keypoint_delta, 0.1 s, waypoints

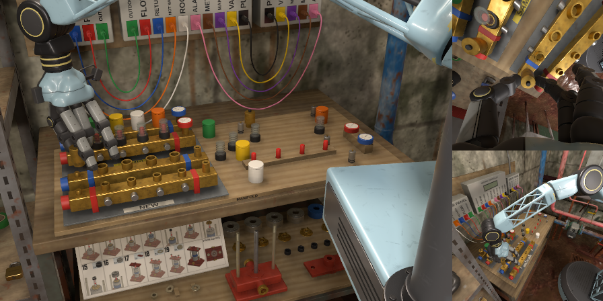R -341 494 941, 4 100 -4, 77 -6 -64, 24, tips 0 -24 175, 30 95 176, 0 23 177, -30 101 174. Camera 630, -1 48 88, 100 2 0

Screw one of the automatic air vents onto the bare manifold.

R490506493510500493490502512t500522491i500500500m500466484r500500500
